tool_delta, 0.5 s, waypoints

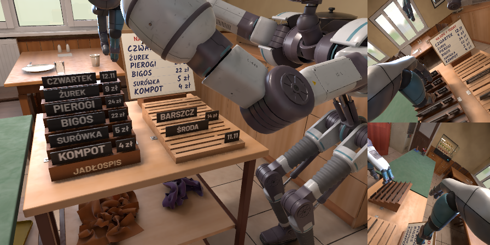R -156 -57 1051, 0 100 0, -95 0 -30, 119, tips 21 -14 152, 30 130 154, 6 130 155. L -191 133 742, -6 99 11, 40 13 -91, 37, tips 21 -29 153, 34 -87 155, 9 -87 154. Base. Camera 454, 0 42 91, 100 -1 0

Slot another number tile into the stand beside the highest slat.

done
